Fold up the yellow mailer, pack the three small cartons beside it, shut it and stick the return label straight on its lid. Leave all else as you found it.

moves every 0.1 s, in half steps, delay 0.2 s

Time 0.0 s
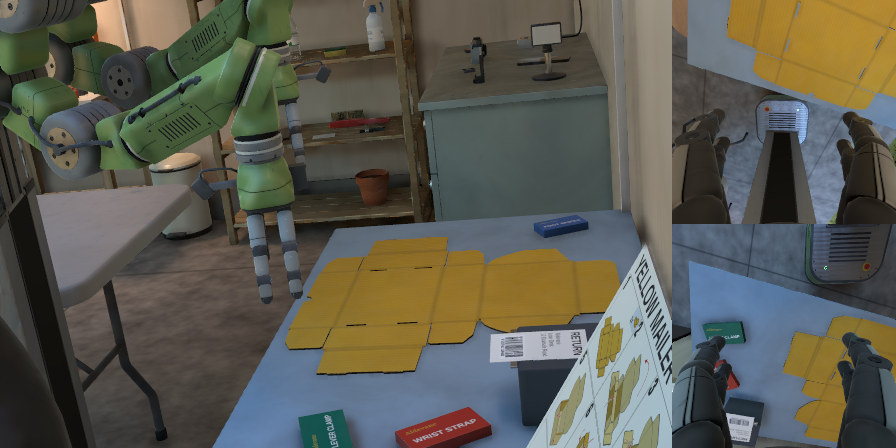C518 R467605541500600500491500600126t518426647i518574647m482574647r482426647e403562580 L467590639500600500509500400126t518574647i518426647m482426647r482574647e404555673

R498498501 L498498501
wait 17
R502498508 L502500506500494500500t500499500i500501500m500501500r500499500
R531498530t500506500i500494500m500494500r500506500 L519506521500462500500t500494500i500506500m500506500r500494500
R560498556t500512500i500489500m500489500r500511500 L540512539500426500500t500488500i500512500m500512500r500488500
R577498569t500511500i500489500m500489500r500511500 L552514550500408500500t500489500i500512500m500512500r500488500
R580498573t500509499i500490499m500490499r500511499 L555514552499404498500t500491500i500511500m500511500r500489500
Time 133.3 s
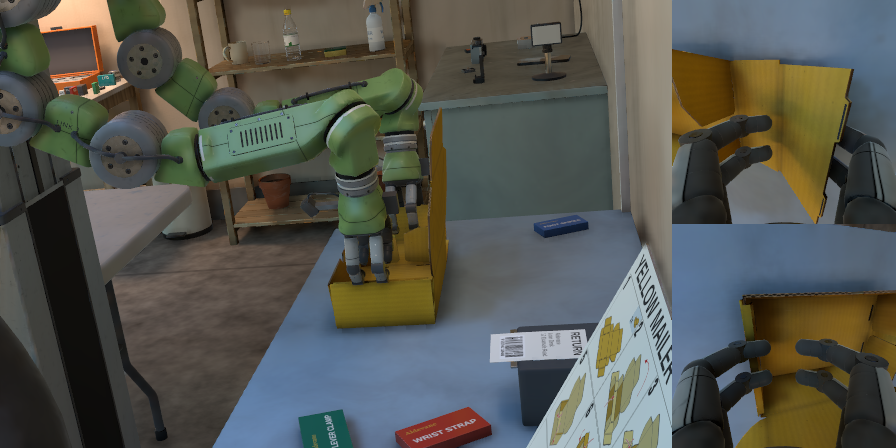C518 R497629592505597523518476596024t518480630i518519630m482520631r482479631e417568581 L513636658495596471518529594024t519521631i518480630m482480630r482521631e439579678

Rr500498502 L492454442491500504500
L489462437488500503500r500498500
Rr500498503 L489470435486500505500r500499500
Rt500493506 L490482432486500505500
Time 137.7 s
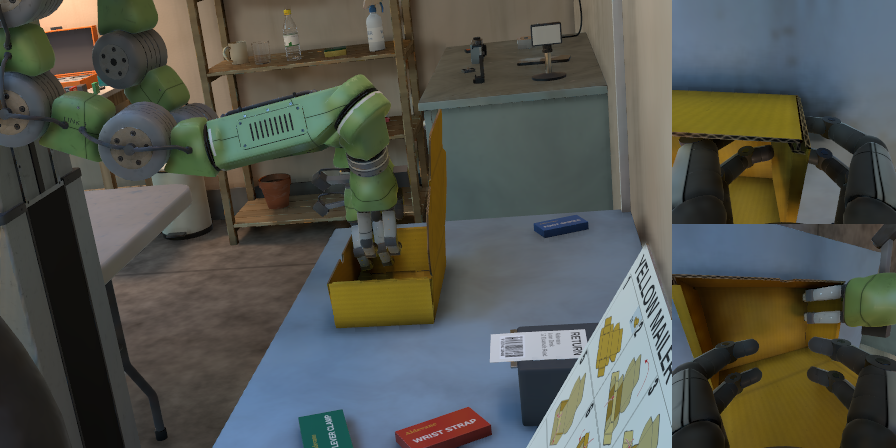C518 R507616611510583555515445582065t518461641i518542643m482542643r482458643e423564581 L501645639513599492519505598020t519519629i518483629m482483630r482518630e421584674

R532490589535500488500t500499501m500500501r500500501 L499500506t500486494i500520489m500522487r500478487
R529498592533500487500 L499500506
R529500592533500487500 L499500506i500521488m500522486r500477486
R528512590528500488500 L500502507t499487491i500520486m500521484
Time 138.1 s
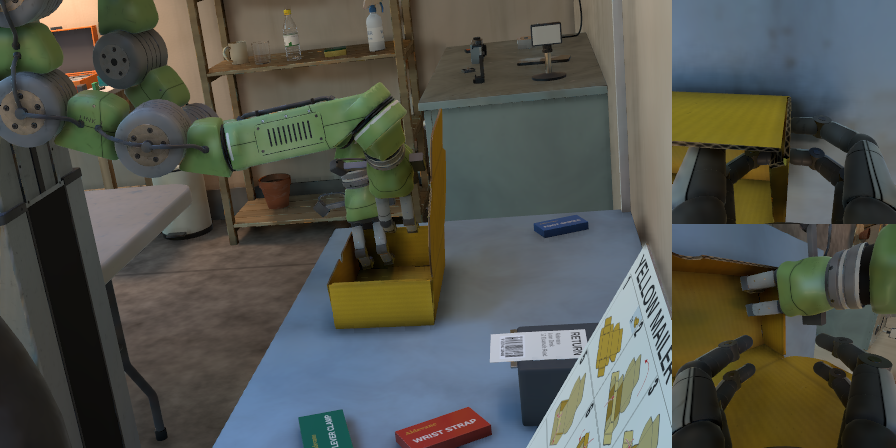C518 R514613630515566574510425565070t518457645i518543645m482543645r482457645e427566583 L501645640513599493519505598005t519511628i518490627m482491628r482512628e421584675

R522524582520500491500 Lt499490492i500516488m500517487r500481487
R511522551511500495500 Lt500494495i500511493m500512492r500487492
R502514518 L498500501t501497497i500506496m500507495r500492495
R498510501502502499500 Lt501498498i500504498m500505497r500494497
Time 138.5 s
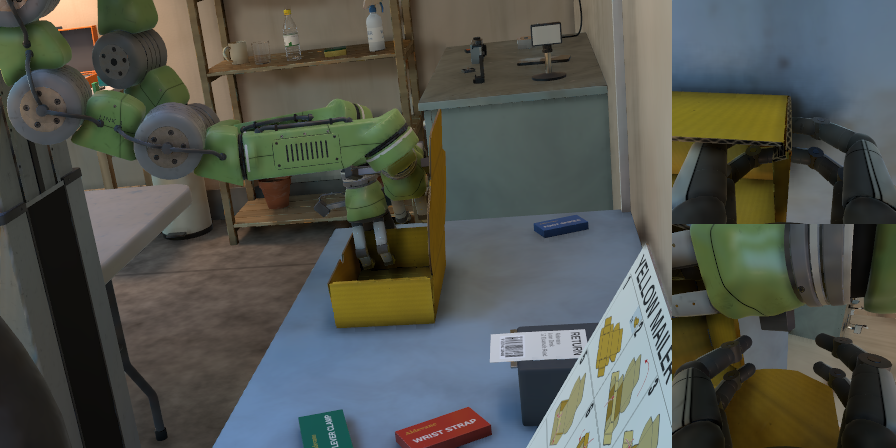C518 R519616645518554582506416554070t518457645i518543645m482543645r482457645e432568587 L501646641513599493519505598005t517511629i518491628m482491629r482511628e421584675

R497510499 Lt500499499i500502499m500504498r500496498
Li500501499m500503498
R497502499 L498500501t500499499r500497498
Lr500496498
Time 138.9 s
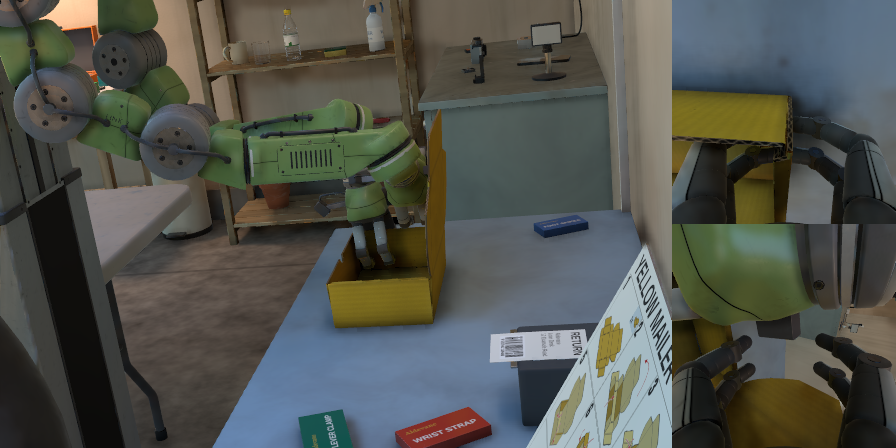C518 R519618646518553583505415553070t518457645i518543645m482543645r482457645e432568587 L501646641513599493519505598006t518512628i518490628m482490629r482512628e421584675

Li500503499m500504498
Lt500498499i500505498m500506497r500494497
Lt500497499m500507497
L496500501i500505497m500507496
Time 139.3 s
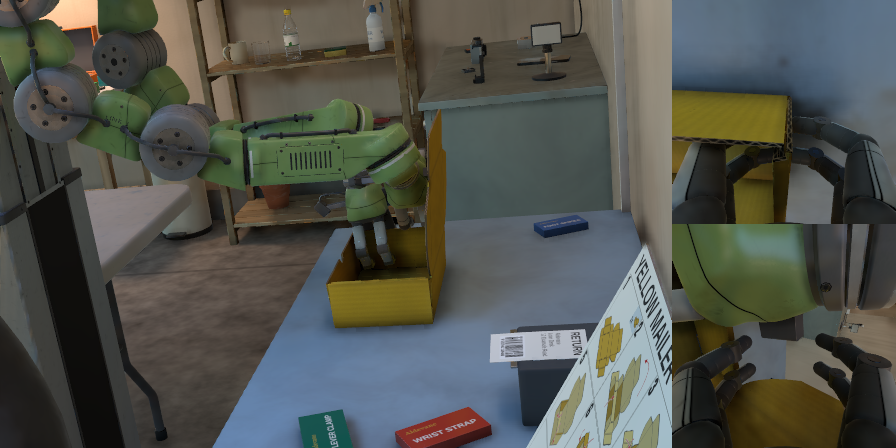C518 R519618646519553583505415553070t518457645i518543645m482543645r482457645e432569587 L501646641513599492519505598006t519512628i518490628m482490628r482511628e421584675

L495500503i500505498
Li500504498m500506497
Lt500498499
Lm500505498r500495498
Li500503499
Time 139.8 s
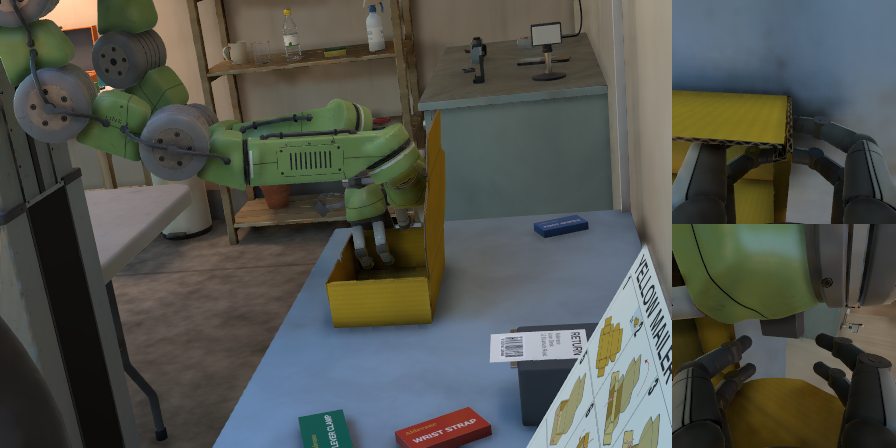C518 R519618646519553583505415553070t518457645i518543645m482543645r482457645e432569587 L501646642513599493519505598006t519512628i518490628m482490628r482511628e421584675

R497502499 Lt500499499m500504498
R499508498r500499500 Lr500496498
R498514497
R498518497
R496522498t500497500r500495501 Lt500498499i500503498m500505497r500495498
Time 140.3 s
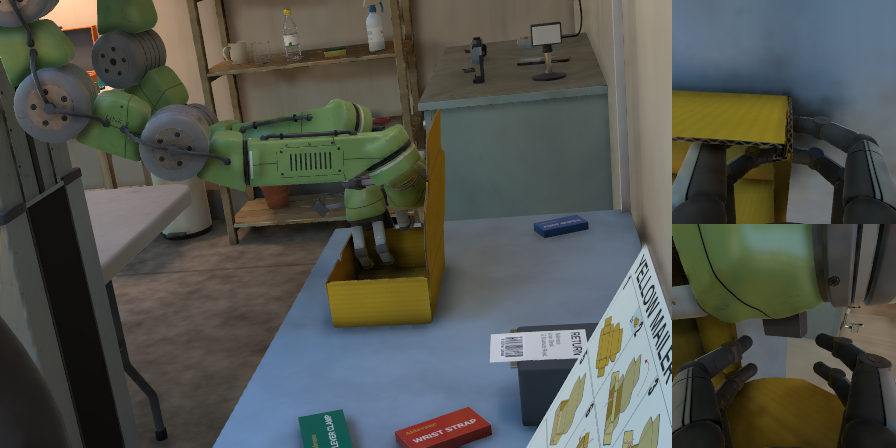C518 R519619645519553583505415553068t518459645i518543645m482543645r482461645e432569587 L501646642513599493519505598006t519512628i518490628m482490629r482512628e421584675

R496526498r500492501
R496530498t500492501r500489501
R496534498t500489501r500485501
R496534498t500485501r500481501 Li500504498
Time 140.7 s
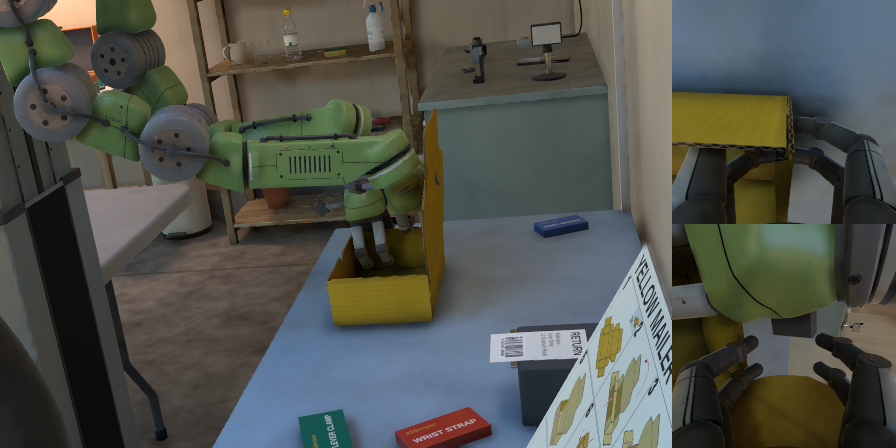C518 R519620644520553582505415553060t518467644i518543645m482543645r482468644e433569586 L500646642513599492519505598006t519512628i518490628m482490629r482512628e421584675

Rt500481501r500477501
Rt500478501r500474501 L500500500
Rt500475501r500471500
Rt499473501r500469500
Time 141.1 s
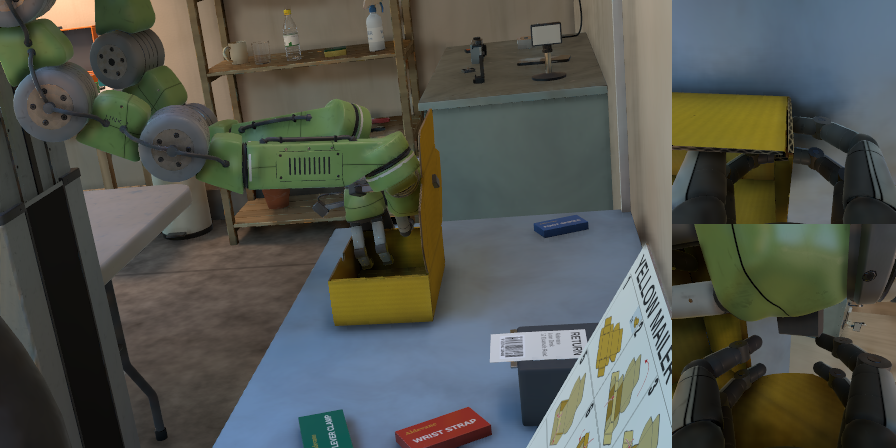C518 R519621644520553582506416553058t519469644i518543645m482543645r482470644e433569586 L500646642513599492519505598006t519512628i518490628m482490629r482512628e421584675

Rt499472501r500468499 Lr500496498
Rt499471500r500467499 Lm500504497
Rt499470500r500466498
Rt499469499r500465497
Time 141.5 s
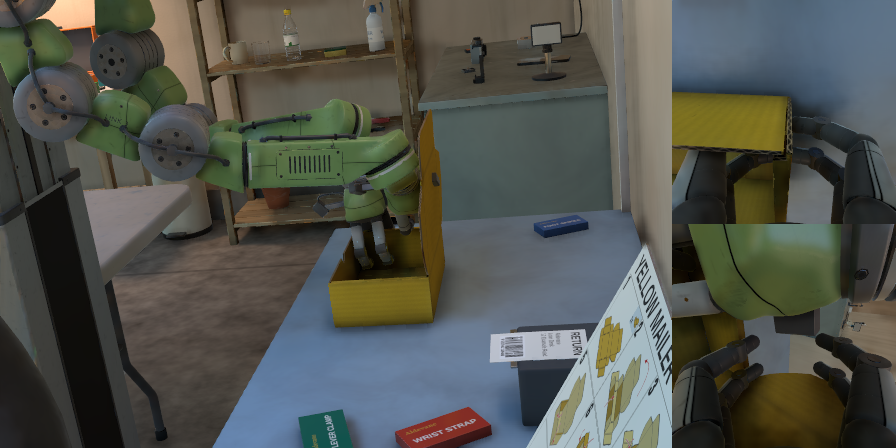C518 R519620644520553582506416553062t519465644i518543645m482543645r482466645e433569586 L500646642513599492519505598006t519512628i518490629m482490629r482512628e421584675

Rt498468499r500465496 Li500503497
Rt498468498r500464496 Lt500499500
R494540499t498468498r500464495 Li500504497
Rt498468498r500464495 Lm500505497
